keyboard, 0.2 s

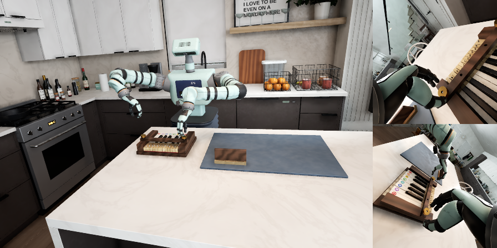R -304 354 1238, -1 100 1, 82 1 -58, 32, tips 13 17 104, 20 62 106, 5 62 105. L -49 429 1124, -1 100 0, 38 1 92, 34, tips 13 -16 104, 20 -63 105, 5 -62 105. Base. Camera 1450, -3 33 95, 100 8 0

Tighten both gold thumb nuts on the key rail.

R> d21 f25 s31 q8 z2 L> d2 f1 s1
